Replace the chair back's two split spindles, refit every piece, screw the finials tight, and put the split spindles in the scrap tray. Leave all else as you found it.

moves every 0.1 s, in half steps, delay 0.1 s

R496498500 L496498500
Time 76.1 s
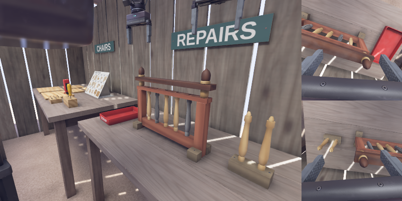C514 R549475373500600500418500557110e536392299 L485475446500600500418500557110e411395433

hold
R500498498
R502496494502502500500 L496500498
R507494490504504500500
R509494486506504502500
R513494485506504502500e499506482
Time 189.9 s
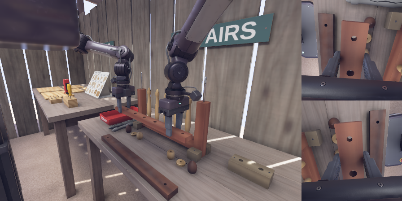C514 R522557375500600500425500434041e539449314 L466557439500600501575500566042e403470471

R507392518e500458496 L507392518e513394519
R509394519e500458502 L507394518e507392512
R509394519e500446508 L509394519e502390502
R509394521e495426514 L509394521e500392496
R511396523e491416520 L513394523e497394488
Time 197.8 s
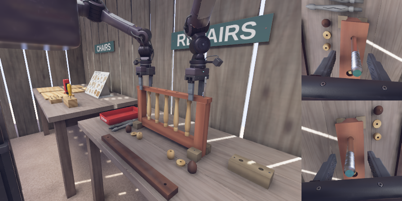C514 R549536408500600500425500434060e537432342 L493536471500600500575500566061e426432466

R496488498 L496488500
R496472498 L496472500
R496454498 L496454498
R492442496 L492444494
R483448489 L485450483
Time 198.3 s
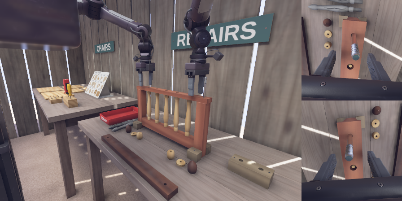C514 R549529407500600500425500434060e537430340 L493529471500600500575500566061e424428466

R469464478 L476464471
R452482465 L461482452
R437494454 L450496435e471490512
R429508450 L448508427e477498511
R433518454500500500492 L456520431500500500492e490508507
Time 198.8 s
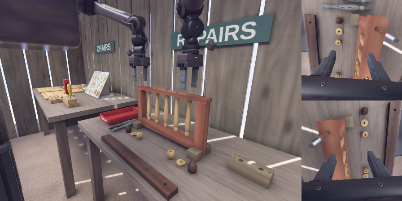C514 R537523399500600500425500434060e538426331 L484523459500600500575500566061e417423469

R446538465 L469542440e508522502
R459558478 L485560453
R475578491e505532520 L500578464
R484590501e504538530 L508590472
R488596503e504556528 L511594477
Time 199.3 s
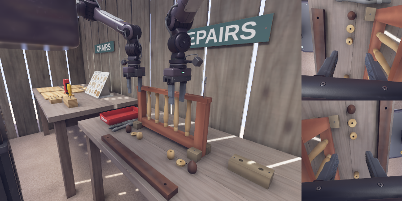C514 R526539392500600499425500434052e539432328 L479539445500600500575500566053e419430469

R488596503e503568526 L511594477
R488596503 L511594477
R490594503 L511594477
R490594503502500500500 L511594481
R490594503e487568523 L509594482e520582469
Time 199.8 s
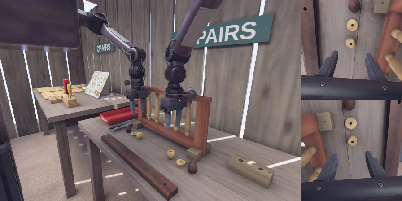C514 R523566393500600499425500434052e539448337 L483566439500600500575500566053e430447464

R492588502e483566521 L507588488e506586472
R496576502 L500578494e504572472
R496552500 L498554498e503546478
R496530500 L498530498
R498512500 L498514500
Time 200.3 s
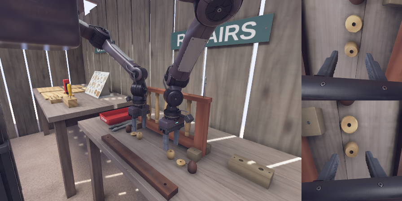C514 R522586394500600500425500434052e535463342 L485586437500600500575500566053e433466457

R498502500
hold
hold
R498508500 L498510500
R498522500 L496522500
R498534500 L496532498
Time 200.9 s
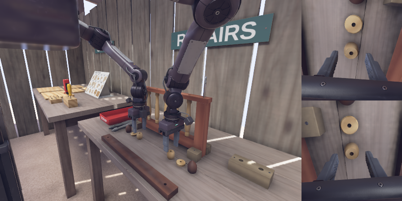C514 R522588394500600500425500434052e534465343 L485588437500600500575500566053e433468456

R500538500 L498538500e499540478
R498530500 L498532500e495534482
R498520500500500500460 L496520500500500500460
R498510500500500500460 L498508498500500500460
R496502498500500498460 L498502500500500500460
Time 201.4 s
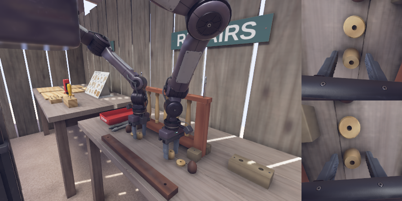C514 R523597394500600500425500434052e531470346 L485597437500600500575500566053e433476451

L498500500500500500460
R500498500500500500460 L496500500500500500466
hold
R498498500
hold
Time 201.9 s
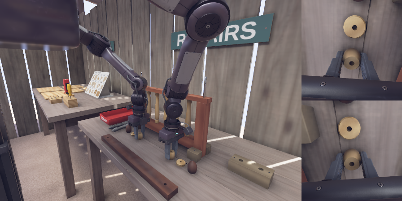C514 R523597394500600500425500434033e531471346 L485597437500600500575500566033e433476451

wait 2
R498486500 L498486500
R498468500 L498468500
R498442500 L498440500
R498418498 L496416500
R500402496e523438477 L494400506
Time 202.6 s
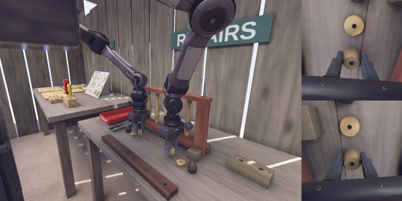C514 R523591394500600500425500434033e533467343 L485591436500600500575500566033e432472455

R502396494 L489394511
R506394492 L485394517500500500500e476434539
R509394490 L481396521e470436536
R511394489 L479396523e468438532
R511396487 L479396523e468442526
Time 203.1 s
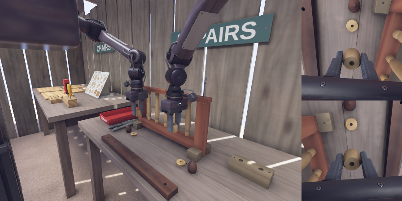C514 R524562392500600500425500434033e539449333 L482562440500600500575499566033e424455467

R511394489 L481396523e467440522
R509394488 L481396523
R509396488 L481396523e471426510
R511396491e493448476 L483396523e476412503
R511394491e489430483 L481396523e470410496
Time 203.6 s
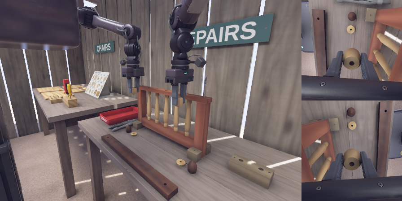C514 R528533389500600500425500434033e540436322 L477533447500600500575500566033e414436473

R511396489e485428485 L481398525e469412490
R518404495e482432491 L488404531e473426486
R530418504e486448501 L498418542e481436483
R547440519e489462519 L513440557e497454482
R564462532e490466537 L530460572e515478485
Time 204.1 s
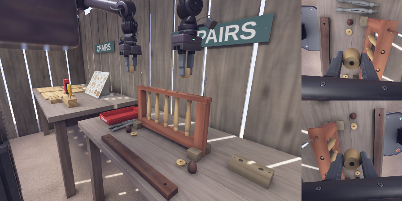C514 R533507388500600500425500434033e536418316 L474507455500600500575500566033e405414470

R576482542e493476554 L541482581e533498488
R577496547e497490560 L543496581e543506486
R560512536 L534510564
R539520522 L524518543
R518524509 L509526521
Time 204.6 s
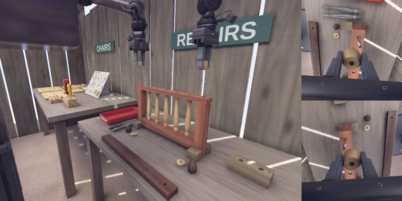C514 R553503398499600499425499434033e534414328 L485503476499600500575501566033e412412467

R504522500 L500526506
R498514498 L496516500
hold
hold
hold
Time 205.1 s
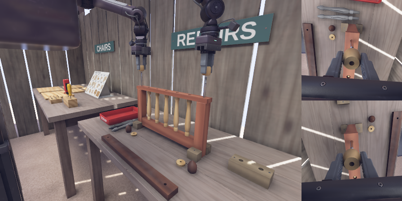C514 R555508400500600500425500434033e535416331 L486508479500600500575500566033e415415467

R496500500 L498500500
R496504500 L498504500
R496508500 L496508498
R498510498 L496510498
R498508498 L496510500
R496508498 L496510500
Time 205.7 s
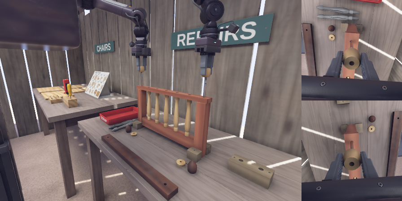C514 R555510400500600500425500434033e535417331 L486510479500600500575500566033e415416467

R496510498 L496510498
R496510498 L496508496
R498510498 L498508496
R498508498 L498510498
R498508496 L496510496
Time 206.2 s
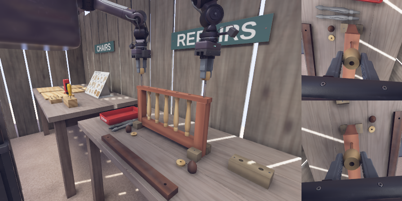C514 R555513400500600500425500434033e536418331 L486513478500600500575500566033e416418468

R496510496 L496510496
R496510496 L496510496
R496508496 L496510494
R496508496 L496510494
R496508496 L496508494
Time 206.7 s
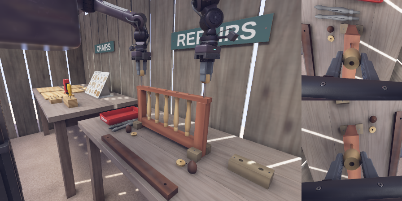C514 R555516400500600500425500434033e536420331 L486516478500600501575500566033e416419468

R498506500 L496506498
R498506504 L498504502
R498506508 L498506506
R499506510 L500506508
R499508510 L499506510
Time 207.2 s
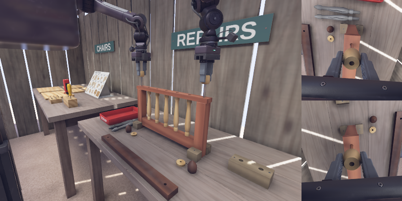C514 R555516400500600500425500434033e536420333 L486516478500600500575500566033e417420468

hold
R498502504 L498502504
R496502500 L498504500
R496502498 L498504498
hold
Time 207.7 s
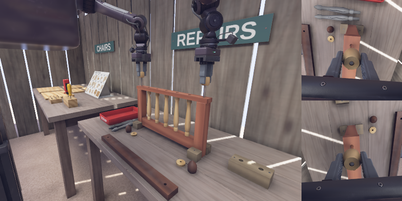C514 R555518400500600500425500434033e536421333 L486518479500600500575500566033e417421468

hold
hold
R496508500 L496508500
R498520500 L496520500
R498532500 L496534500
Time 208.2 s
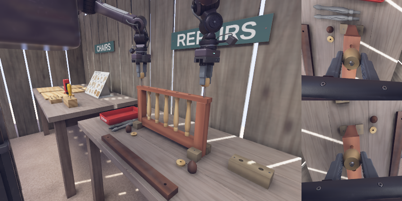C514 R555520400500600500425500434033e536421333 L486519479500600500575500566033e417421469

R498540500e507532512 L498540500e516520497
R498538500e508536508 L498538498
R498530500e505530510 L498530498
R496520500 L496522500
R496512500500500500519 L496514500500500498519
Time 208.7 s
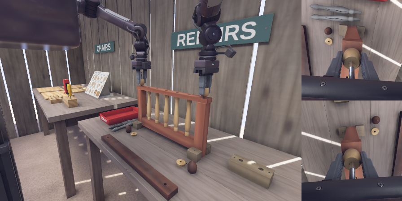C514 R555529400500600500425500434033e538428334 L486529479500600500575500566033e419426469

R498506500 L496508500
hold
R498502500
hold
hold
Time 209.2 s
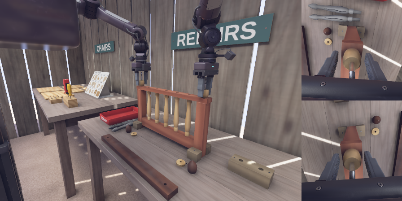C514 R555531400500600500425500434052e538430334 L486531479500600500575500566052e419427469

L498498498
L496498498500500500500
L496498498
hold
hold
R496488498 L498486500
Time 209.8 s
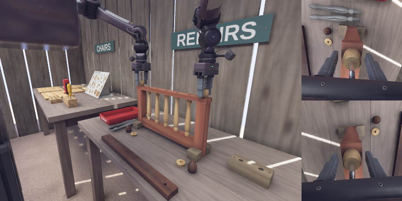C514 R555531400500600500425500434052e538430334 L486531479500600500575500566052e419427469

R496472498 L498470498
R498446500 L496446498
R496424500 L494426498
R496410500 L496412500
R496410498e488458497 L496410498
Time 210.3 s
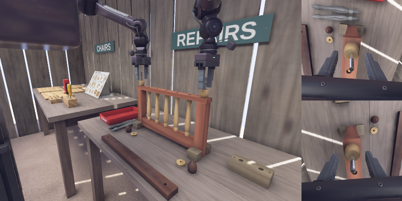C514 R555520400500600500425500434052e538425332 L486520479500600500575500566052e416422469

R488426491 L489426489e493462488
R479448485e491468487 L481450479e486470493
R464470470e492474473 L466472464e474482504
R447486455e496486458 L453486447e463490510
R431496444e499502446 L440496432e457496514
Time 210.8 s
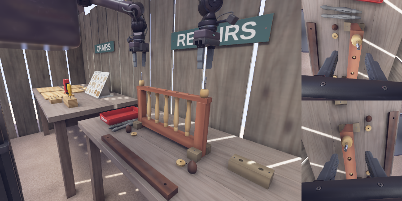C514 R551503396500600500425500434052e535416325 L483503474500600500575500566052e410412468

R423500438e497510442 L434502424e455500513
R422514435e497516444 L434516422e463506512
R425530438500500500514 L440530424498500500514e475514511
R435550448 L450552435
R444568457 L459570444
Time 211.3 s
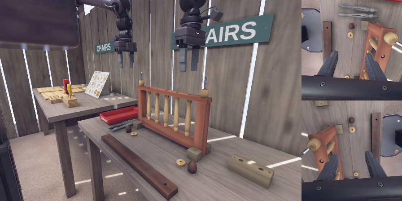C514 R532506380501600500425501434052e534419308 L466506454501600500575499566052e398412471

R458582466 L469584452
R465590474 L476590461
R469592476 L480592463e538544504
R469592476e512554507 L482592463500500500500
R469592476e510570503 L480592463
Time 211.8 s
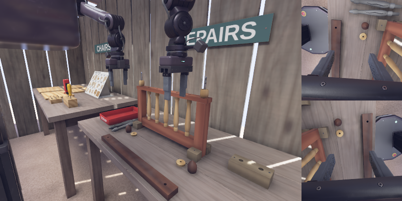C514 R520529371500600500425500434066e536429306 L459529441500600500575500566066e403424474

R469594474e506568502 L480594465
R471592476e500564506 L482594465e528578500
R469592478e502558508 L482592465e518586497
R469592478e501548512 L482590465
R469592478e497556512 L480594465e515584487
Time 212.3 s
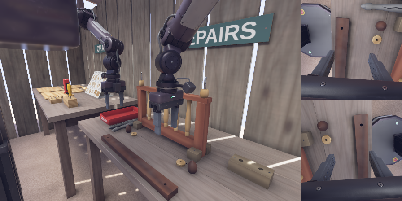C514 R513555364500600500425500434066e538446306 L454555431500600500575500566066e412442474

R471594478e495558514 L484594467e507588484
R475594481e495552524 L484594471e505582480
R485586489 L489588481e497576480
R490576495 L493578490e493568480
R494556498e491538512 L496556496
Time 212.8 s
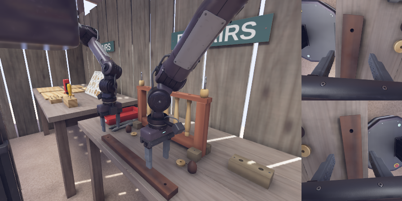C514 R506581359500600500425500434066e536461312 L450581423500600500575500566066e414465469

R496534498e490530499 L498534500
R498514498e494516500 L498514500
hold
hold
hold
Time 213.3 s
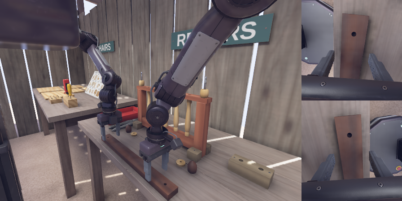C514 R506590359500600500425500434066e535467313 L450590423500600500575500566066e414471467

L498500500
L498500500
R498504500 L498504500
R498514500 L498514500e494514496
R498522500 L498522500e488526491
R498528500 L498530500e491530489
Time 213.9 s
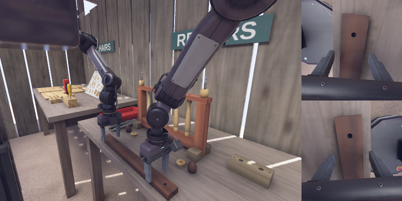C514 R506592359500600500425500434066e535468314 L450592423500600500575500566066e413473466

R498528500 L498528500
R498520500 L498520500
R498512500500500500460 L498512500500500500460
R498506500500500500460 L498506498500500500460
R498500500500500500460 L498502500500500500460
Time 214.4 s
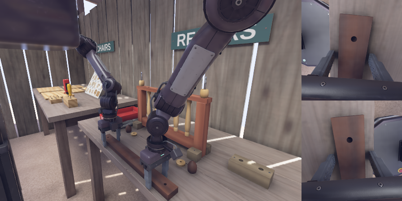C514 R506598359500600500425500434066e534472316 L450598423500600500575500566066e412478464

R498500500
R498500500500500500460 L498500500500500500460
R498498500500500500460 L498498500500500500460
R498498500500500500490 L498498500500500500490
R498498500500500500490 L498498500500500498490
R498498500500500500490 L498498500502500498490
hold
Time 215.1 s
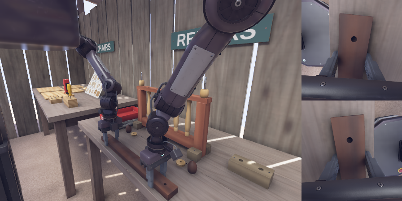C514 R506599359500600500425500434047e533472317 L450599423500600500575500566048e412478464

L498498500500500500500
hold
hold
R498486500 L500486500
R498468500 L498470500
R498442500 L498444500
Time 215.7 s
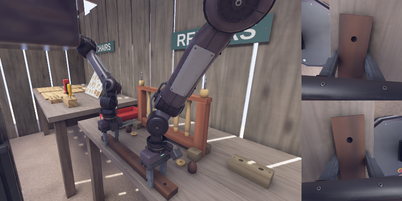C514 R506598359500600500425500434047e534471316 L450598423500600500575500566048e412478464

R498422502 L498422500
R504406506e510450473 L504406506e492446528
R507400512e509448476 L507400512e495440526
R513398521e507454482 L515398521
R518400527e507458488 L518400527
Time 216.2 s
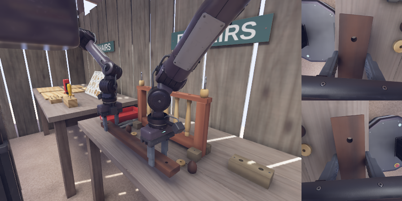C514 R507576360500600500425500434047e536460308 L451576424500600500575500566048e410466471

R520402529e506460494 L520402529
R520402529e506460496 L520402529
R520400529 L520402527
R520400529 L520400527
R518402529e502482506 L520400529e494424504
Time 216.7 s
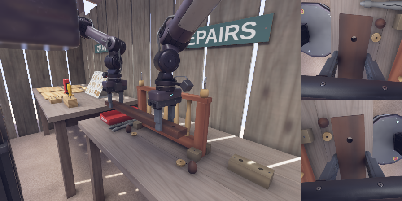C514 R513549368500600500425500434047e537449306 L457549432500600500575500566048e406450476

R518400529e505446514 L520400529e502406496
R520400527e505418524 L520400527e499398490
R522400531e499416524 L522400529e495402486
R524406533e495422526 L524406533e493412480
R530408540e490418533 L532410538e495430480
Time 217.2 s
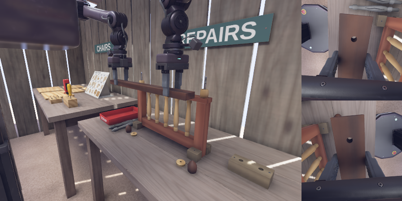C514 R519522376500600500425500434048e537433308 L463522440500600500575500566048e404425474

R543424551e487422545 L543424549e507452480
R555440561e491440556 L555440559e523456475
R566462570e496466568 L564464568e540468474
R570482572e498484574 L570482572e551490477
R568494570e498492576 L570494570e557504477
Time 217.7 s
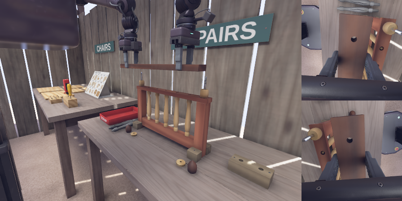C514 R533503391499600500425499434047e535416319 L477503455500600499575501566048e407411468

R562500564e496498576 L562500564e559512477
R545510549e496506564 L545510549e551518481
R528520530e497510550 L528522532
R513524515 L513526515
R504524504 L502526504e518528503
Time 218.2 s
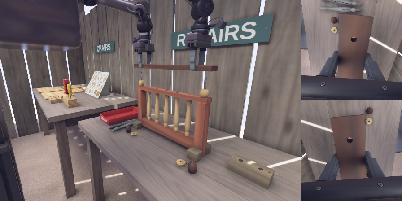C514 R548505407499600500425499434047e534416335 L492505470500600499575501566048e420413464

R498516500 L498516500
hold
hold
L496498498
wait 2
R496498498 L496500498
R496502496 L496504498
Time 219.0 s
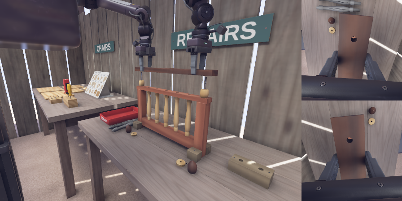C514 R549509407499600500425500434047e535417337 L493509471500600500575500566048e421417465

R494506496 L496506498
R496508498 L496508498
R498508498 L496508498
R498508498 L496510498
R496508498 L496510498
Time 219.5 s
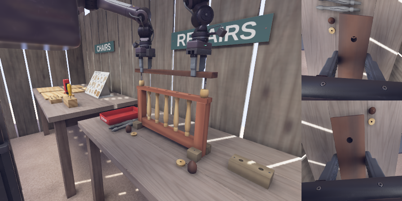C514 R549511407499600500425500434047e535419337 L493511471500600499575500566048e421418465

R496508498 L496508498
R496508496 L496508498
R496508496 L496508496
R496508496 L496510496
R496508496 L496510496
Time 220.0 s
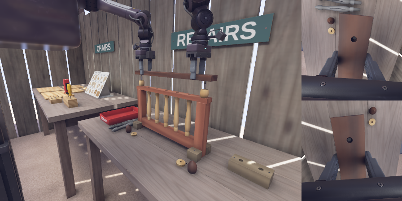C514 R549514407500600500425500434048e535420337 L493514471500600500576500566048e421419465

R496508494 L496510494
R496508494 L496510494
R496508494 L496508494
R496506494 L496506494
R496504498 L496504498
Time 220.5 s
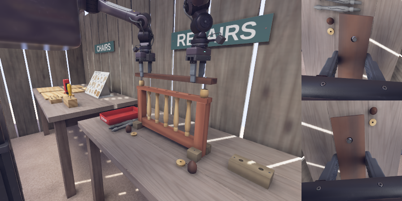C514 R549517407500600500425500434047e536421337 L493517471500600500575500566048e422421466

R498504502 L496504502
R498504506 L498504506
R498504508 L498504508
R498504508 L498504508
R498504506 L498504506
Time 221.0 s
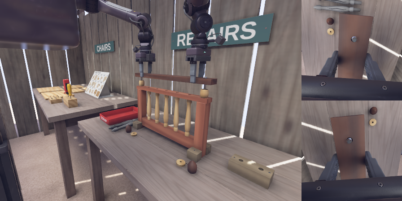C514 R549518407500600500425500434047e536422339 L493518471500600500575500566048e423422465

R498500500500500498500 L498500502
R496502498 L498502498
R496502496 L496502496
L496500496
hold
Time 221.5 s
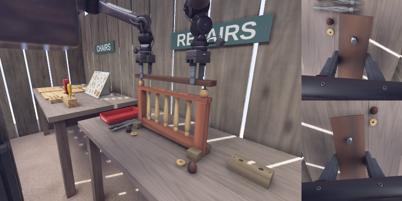C514 R549519407500600500425500434047e536423338 L493519471500600500575500566048e423422466

hold
hold
R498506498 L496506498
R498514500 L498514500
R498516500 L498518500
